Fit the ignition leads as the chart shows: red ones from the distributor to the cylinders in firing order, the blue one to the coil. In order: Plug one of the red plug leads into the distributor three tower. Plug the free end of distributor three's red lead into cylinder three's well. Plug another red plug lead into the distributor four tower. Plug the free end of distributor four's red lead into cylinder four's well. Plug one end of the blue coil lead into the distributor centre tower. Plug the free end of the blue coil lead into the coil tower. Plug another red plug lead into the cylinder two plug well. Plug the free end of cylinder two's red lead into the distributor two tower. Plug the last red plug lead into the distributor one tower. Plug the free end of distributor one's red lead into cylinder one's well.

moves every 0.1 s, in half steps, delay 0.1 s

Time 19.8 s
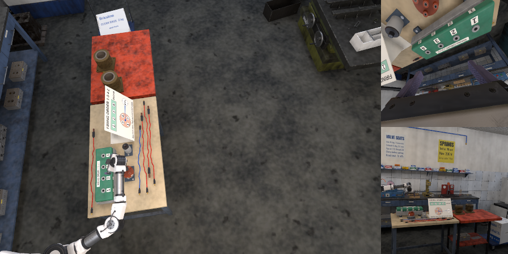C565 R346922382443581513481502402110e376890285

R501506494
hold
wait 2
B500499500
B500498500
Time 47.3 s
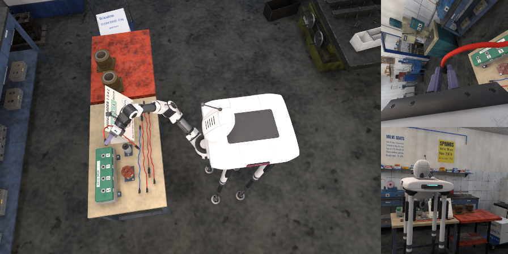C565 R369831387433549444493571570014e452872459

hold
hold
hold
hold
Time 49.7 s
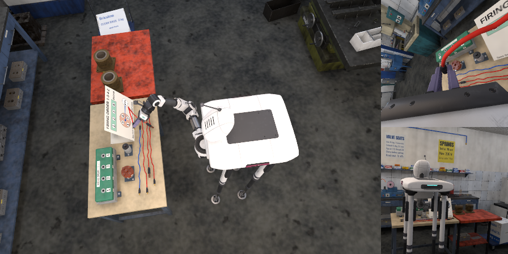C565 R390890439433558454489554583014e484925489

R476590436524504500500e484518492
R472586431524504500500e472510488
R474586430523504501500e468508486
R474584430523504501500e466506488
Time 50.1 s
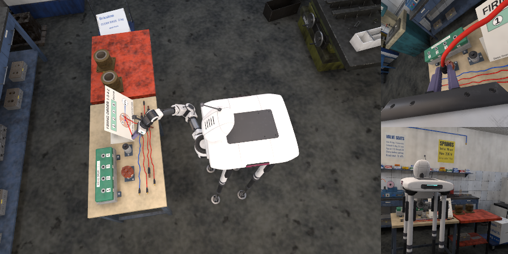C565 R385910426432565467492539592014e480930487

R472582428521504502500e457502482
R472580428521504502500e448502476
R473580426520504500500e444506474
R473580426518504501500e438504466
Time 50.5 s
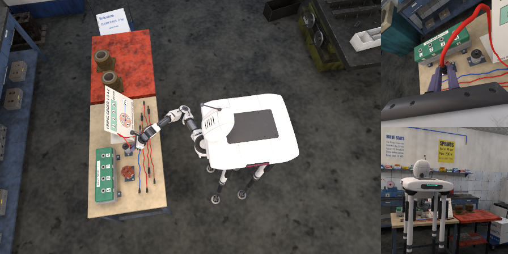C565 R379927410431569479495524597014e471931483

R472578424518502501500e434502461
R472576424517502503500e433508452
R470576425517502503500e432506448
R464576430517502503500
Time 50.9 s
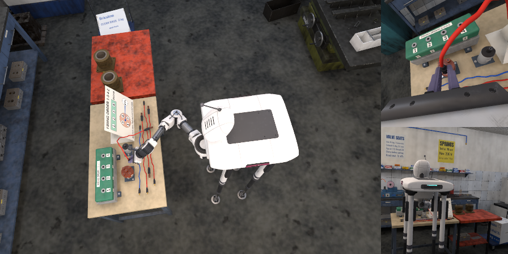C565 R372944394430570490496511599014e457932474

R454574437515502504500
R441566456510500503500
R435558478e472518461
R452546495e487512479
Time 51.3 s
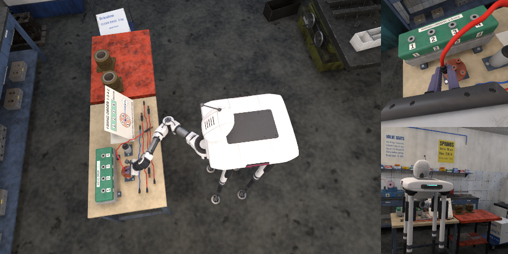C565 R362959381428569498497500600014e445935462

R477534499
R493520500
hold
hold
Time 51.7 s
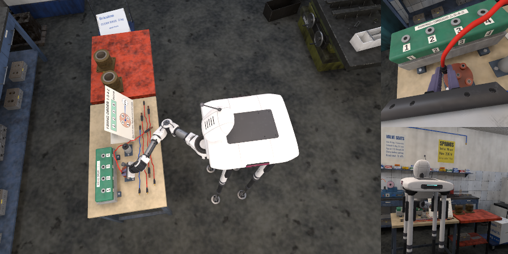C565 R356967380428569498497500600014e443938459

hold
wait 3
R497500502502502499500
R494504505503502500500
R492506506503500500500
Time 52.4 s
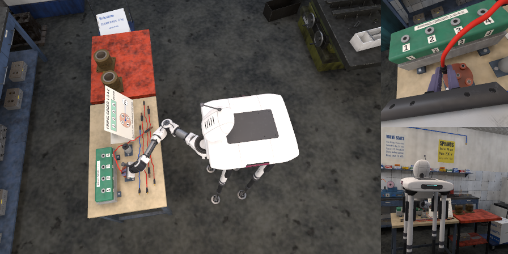C565 R356967380428569498497500600014e443937459

R490506507503500500500
R492506506504500499500
R497508502503500500500
R500510500
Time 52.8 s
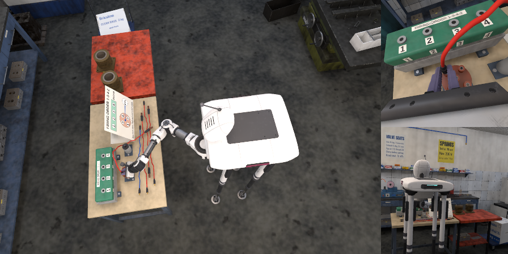C565 R354968382428569500498497600014e443937459

R500512500
R500512500
R500512500
R501512502
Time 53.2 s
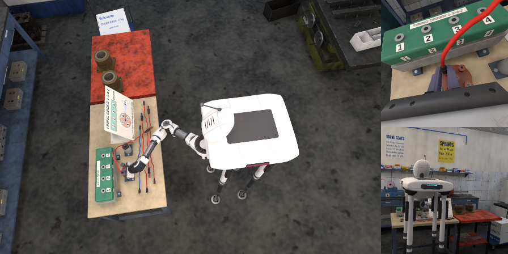C565 R354971382428569500497497600014e443939458

R501512502
R500516503
R500516503
R501518502
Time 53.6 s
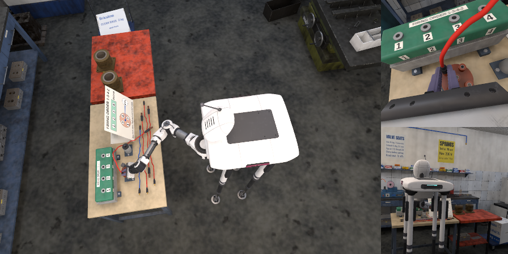C565 R354972382427569500497497600014e444940459

R501522502
R500526503e499500498
R500526503
hold
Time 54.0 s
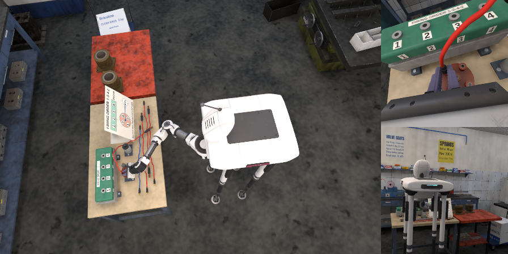C565 R354974382427568500497498600014e444941459

hold
R500512503501500494515
R500504503501500494508
R500502503
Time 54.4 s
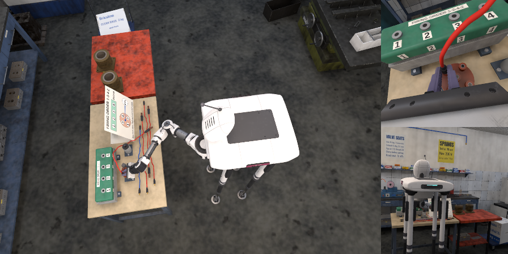C565 R354974382427568499497498600014e444940459

hold
hold
hold
hold
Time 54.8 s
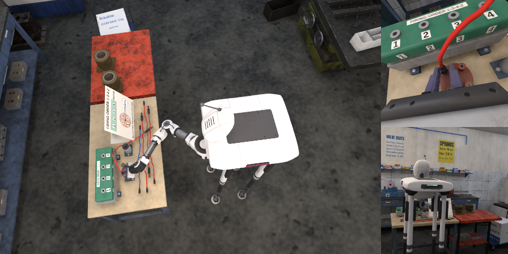C565 R354974382428569500497497600022e444940459

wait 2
R528474502
R559454509500498497508
R573464536501494487500e535476548
R572492561502490476500e552476561
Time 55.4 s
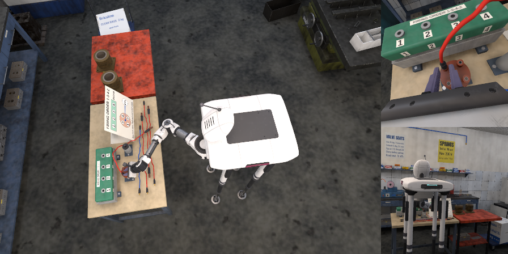C565 R360969383428570500497497600022e446939461

R559524581502486469500e563482563
R548544589502482466500
R541554594504482465500
R538550593507482465500
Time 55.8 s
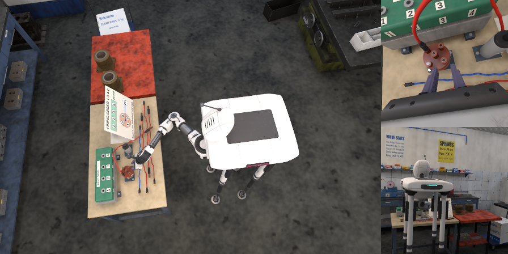C565 R372973398444583495487497599030e458935474

R534544591507484465500
R531536586507484465500e525474521
R525528581510484466500
R521520579510484466500
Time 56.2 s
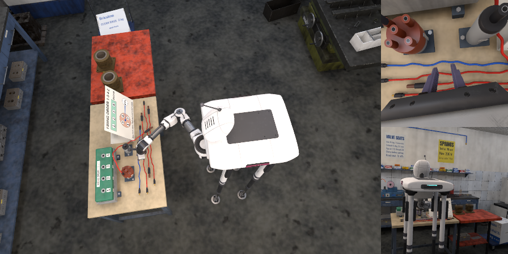C565 R380982417467594494474498597030e467932480

R518514576510484466500
R516508573512484466500
R512502571514482468500e474464492
R509496570514482468500e469462488
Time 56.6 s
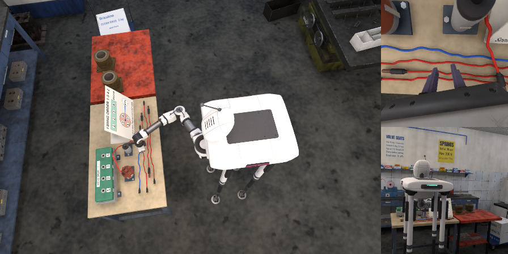C565 R384986434492600499462498593030e466927481

R507492567516484468500e467462485
R506488565518484470500
R503486565518484470500
R501484566519484469500e457470472
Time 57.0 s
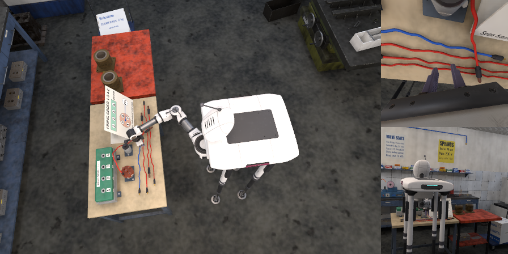C565 R386984448515598510451499587030e460919478

R500482564519484469500e456452470
R500482564520484470500e457438465
R501486566522484472500e457448462
R500494564521484475500e459462461
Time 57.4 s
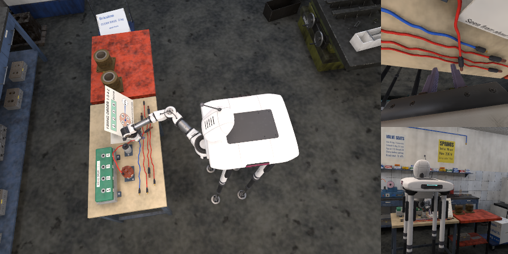C565 R386980462535590526441500581030e451910472

R503524555517488480500e469486468
R508552541512492486500e477516479
R508558524507496492500e490528490
R505546511
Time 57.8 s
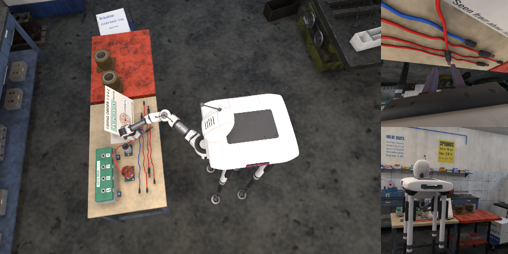C565 R387984473546580540434500575030e444907465

R504526502
hold
hold
hold
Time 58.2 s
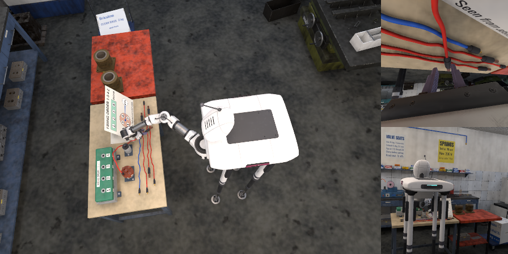C565 R388990475546579541434500575030e443911465

hold
R511508519491504509503
R523516538486510518500
R526522538487512517500
R517526523490508510494
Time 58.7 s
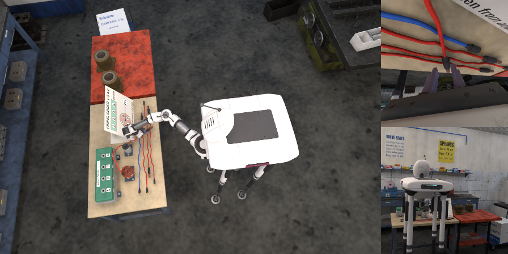C565 R390992479542583536436500577033e449911470

R510528510
R505524506
R502514503501500502505
R501506502
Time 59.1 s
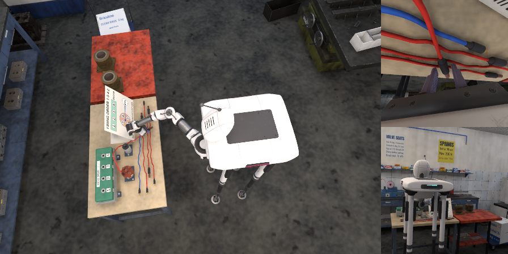C565 R392997482540587530439501579032e453913473

hold
R500500500500500500472
hold
hold
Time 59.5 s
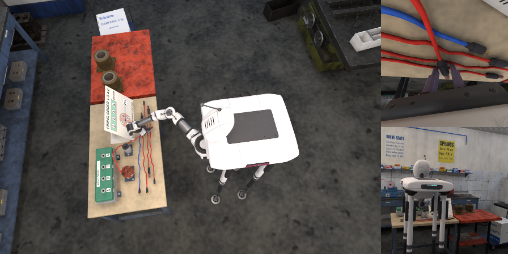C565 R393998482539587531439500579028e453914474

hold
hold
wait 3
R496464498495500506500
R491426494489502513500e527452520
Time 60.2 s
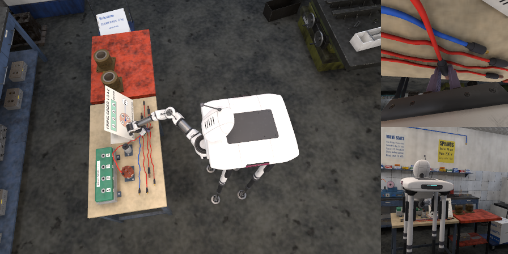C565 R393998482539587531439500579018e453914474

R481402484484504519500e533440521
R468402474482504523500e529450516
R453414463480506527500e523464511
R444428454477506529500e515476507
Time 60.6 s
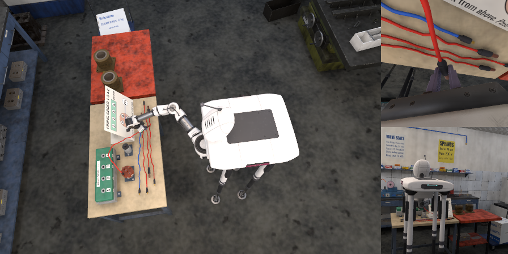C565 R389980479528594521440499580018e459903478

R438438449477506529500
R433446445478504531500
R432454441478504531500
R434456440479506533500e500500500
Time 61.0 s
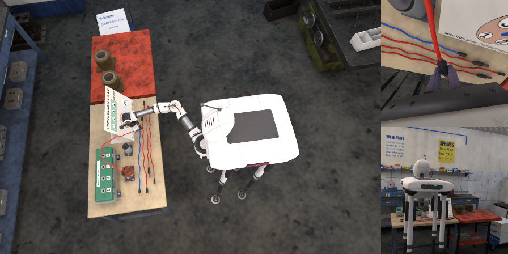C565 R376967468507600505443500582018e461900478

R436458436479506533500e500500500
R438460432479504533500
R440466428479504533500
R442472424479506533500
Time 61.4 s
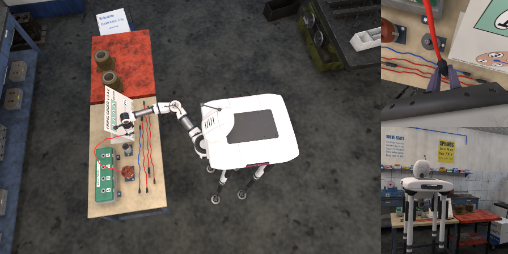C565 R362958455484598490446500584018e460901478

R442474421479506533500e494520499
R443474418479506533500e493520498
R444476417479506533500e489524495
R445480414480504534500e492528496
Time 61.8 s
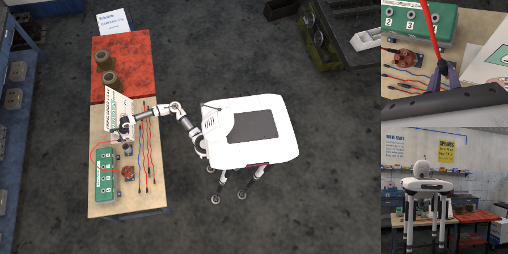C565 R350952438461589477449500586018e459905478

R446482413480504534500e487528492
R448482412482506533500
R448482412482506533500
R448484412483506535500
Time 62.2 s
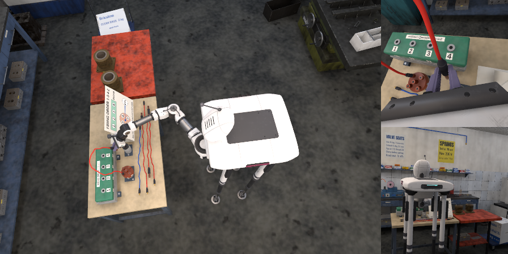C565 R338948420441574467452501588018e456911476

R442490414482504533500e467534472
R436498416484504529500
R432518434491504519500
R436534453497502510500
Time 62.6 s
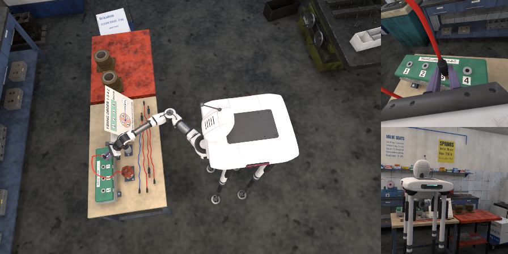C565 R326945401425554461455501589018e448918469

R457540475e467522462
R481536491e488512484
R494522502
hold
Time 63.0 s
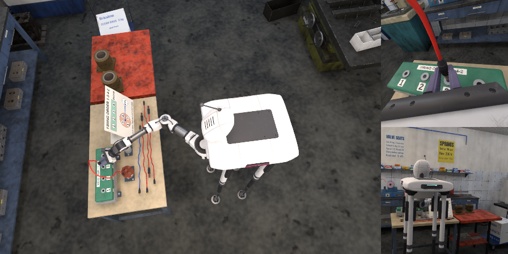C565 R317952394423550461455500589018e441923462

hold
hold
hold
hold
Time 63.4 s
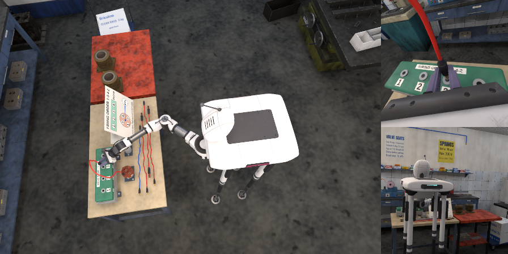C565 R316953395423550461455500589018e441923461

R500506497
R501510494500500503500
R501512494
R500510497
